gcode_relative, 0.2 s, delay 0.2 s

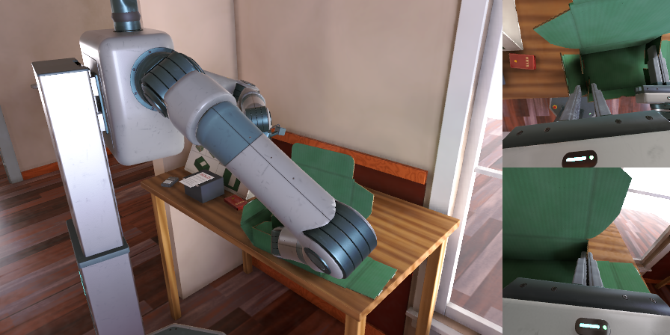R 510 -279 49, 90 17 -41, 19 -98 1, 2. L 368 -87 150, 11 4 -99, 32 -95 -1, 26. Base. Camera -185 -1005 729, 44 80 -41, 87 -50 -4

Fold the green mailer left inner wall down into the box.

T1 G91 G1 X0.0 Y0.0 Z0.0 A0.0 B0.0 C0.0 S0.0
T2 G91 G1 X-0.2 Y0.0 Z-32.6 A0.0 B0.0 C0.0 S26.0
